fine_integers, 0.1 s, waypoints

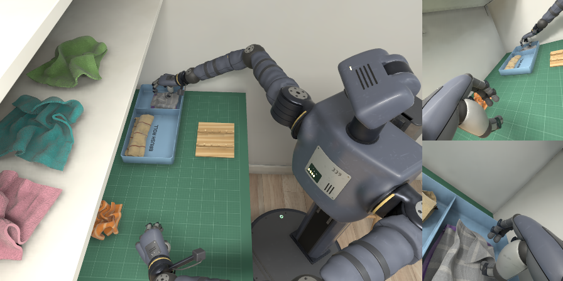R 276 -857 830, 22 -30 -93, 66 -66 37, 43, tips 15 18 124, 24 76 126, 7 76 126, -10 41 66, -21 39 60. L 586 -133 966, -23 -39 -89, -11 92 -38, 24, tips 14 -27 124, 24 -66 125, 7 -66 125, -10 -40 66, -22 -40 59. Base. Camera 630 231 1840, -32 -54 -78, -86 51 0
27647,-85743,83018,25622,10510,1344,4338,1476,1773,12432,2350,7579,12564,669,7644,12564,-956,4071,6582,-2137,3907,6003,58572,-13331,96587,943,-28285,5742,2412,1443,-2711,12409,2404,-6647,12510,654,-6598,12519,-986,-3997,6570,-2178,-3953,5912,0,0,0

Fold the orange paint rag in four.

27963,-86046,83040,25316,10369,1527,4278,1492,1791,12434,2347,7585,12562,665,7651,12560,-960,4080,6542,-2102,3987,5956,58610,-13323,96553,941,-28285,5743,2368,1468,-2787,12408,2402,-6653,12508,652,-6604,12516,-987,-3999,6573,-2132,-3973,5846,0,0,10
